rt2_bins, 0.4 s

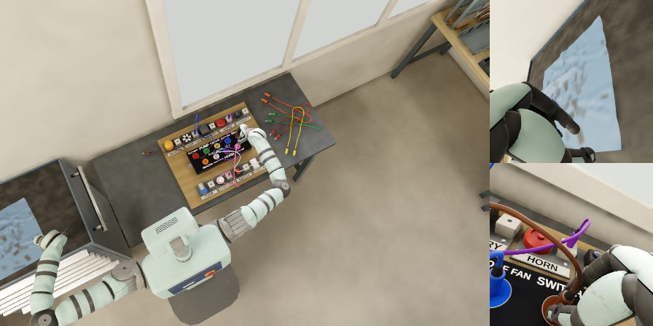R 512 -519 883, 11 29 -95, 95 -30 2, 3, tips 16 27 105, 14 48 106, 5 38 53. L 360 499 1063, -16 20 -97, -77 -64 0, 10, tips 13 -24 104, 13 -56 105, 5 -36 62. Base. Camera -148 -45 2694, 26 -22 -94, -48 -88 7

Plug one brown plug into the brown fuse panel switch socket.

0 128 128 128 128 128 128 221 127 121 128 127 137 128 128 128 129 128 128 128 128 128 128 224 128 128 128 128 128 128 128 128 128 128 128 128
